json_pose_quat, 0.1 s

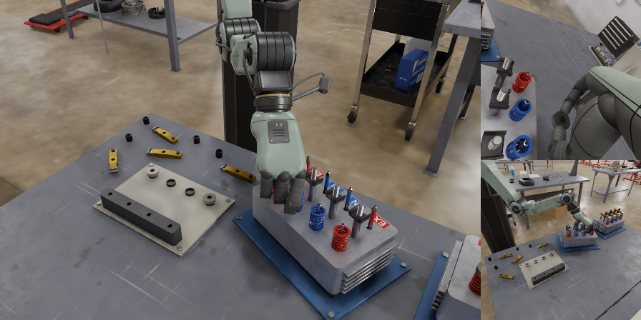R 611 442 170, 0 -1 -100, 83 55 0, 11, tips 23 35 128, 24 77 131, 8 54 76, -14 51 68. Base. Camera 1146 661 703, -69 -40 -61, -50 87 -1
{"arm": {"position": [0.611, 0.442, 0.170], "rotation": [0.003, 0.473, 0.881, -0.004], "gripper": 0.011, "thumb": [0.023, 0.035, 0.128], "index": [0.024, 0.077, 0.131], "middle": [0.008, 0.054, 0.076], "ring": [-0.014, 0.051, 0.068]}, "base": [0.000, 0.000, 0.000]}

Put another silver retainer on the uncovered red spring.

{"arm": {"position": [0.611, 0.475, 0.174], "rotation": [0.000, 0.354, 0.935, -0.001], "gripper": 0.000, "thumb": [0.023, 0.038, 0.127], "index": [0.025, 0.070, 0.128], "middle": [0.008, 0.053, 0.076]}}
